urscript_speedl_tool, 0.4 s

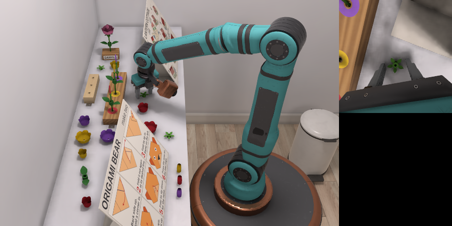R -112 1031 1261, -10 98 14, 83 1 55, 54. Base. Camera 1048, 0 67 74, 100 0 0

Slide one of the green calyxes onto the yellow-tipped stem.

speedl(in_tool([0.000, 0.001, 0.000, 0.00, 0.00, 0.00]), a=5)
rq_move(139)
set_base([0.000, 0.000, 0.000])
